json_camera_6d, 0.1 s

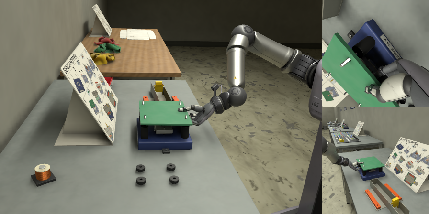R 67 18 1091, -97 -17 -18, -22 92 34, 0, tips 12 34 104, 19 46 105, 6 46 105, -8 34 49. Base. Camera 522, 4 -92 -38
{"arm": {"position": [0.067, 0.018, 1.091], "rotation": [-0.107, -0.367, 0.924, -0.220, 0.915, 0.338], "gripper": 0.000, "thumb": [0.012, 0.034, 0.104], "index": [0.019, 0.046, 0.105], "middle": [0.006, 0.046, 0.105], "ring": [-0.008, 0.034, 0.049]}, "base": [0.000, 0.000, 0.000]}

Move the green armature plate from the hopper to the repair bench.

{"arm": {"position": [0.068, -0.003, 1.082], "rotation": [-0.107, -0.369, 0.923, -0.243, 0.910, 0.336], "gripper": 0.000, "thumb": [0.020, 0.076, 0.070], "index": [0.015, 0.022, 0.091], "middle": [0.003, 0.022, 0.088], "ring": [-0.008, 0.034, 0.048]}, "base": [0.000, 0.000, 0.000]}
